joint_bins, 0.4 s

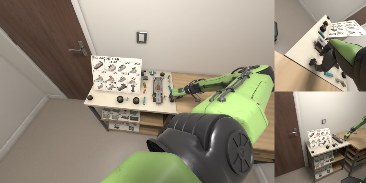R joints -56 83 75 30 39, 292 -559 63, 17 -19 -97, 72 70 -1, 26, tips 14 18 124, 15 75 126, 7 43 74, -10 40 66. Torso joints 787. Base. Head -38 52. Camera 109 -46 736, 49 -38 -79, -61 -79 0

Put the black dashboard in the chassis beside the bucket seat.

128 128 127 129 128 69 128 128 128 128 128 128 128 128 128 128 128 128 101 128 128 128 128 128
